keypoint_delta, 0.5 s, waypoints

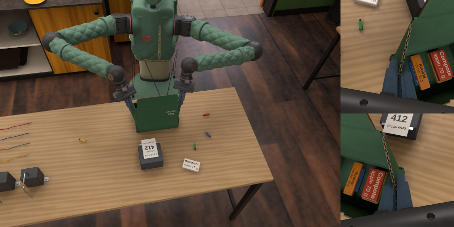R -160 1241 915, 37 81 -46, -79 0 -62, 2. L 105 1240 966, -17 80 -57, -96 0 28, 3. Base. Camera 1423, 3 81 58, 100 -4 0

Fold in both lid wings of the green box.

R542500521460501469443501482 L453499503550501487561501506 B500500500
